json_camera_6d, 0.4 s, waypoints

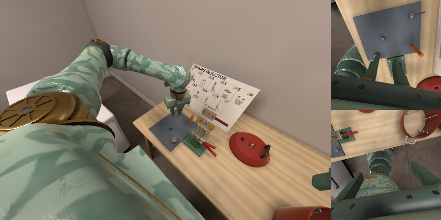R 278 139 135, 0 67 74, 70 53 -47, 110. L 55 17 570, 1 68 73, 95 -23 20, 30. Base. Camera 623, 0 -66 -75
{"right": {"position": [0.278, 0.139, 0.135], "rotation": [0.710, -0.523, 0.471, 0.704, 0.531, -0.472], "gripper": 0.110}, "left": {"position": [0.055, 0.017, 0.570], "rotation": [-0.307, -0.694, 0.651, 0.952, -0.232, 0.202], "gripper": 0.030}, "base": [0.000, 0.000, 0.000]}

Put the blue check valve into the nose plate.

{"right": {"position": [0.278, 0.139, 0.135], "rotation": [0.710, -0.523, 0.471, 0.704, 0.530, -0.473], "gripper": 0.110}, "left": {"position": [0.036, 0.087, 0.665], "rotation": [-0.324, -0.695, 0.642, 0.946, -0.246, 0.211], "gripper": 0.030}, "base": [0.000, 0.000, 0.000]}
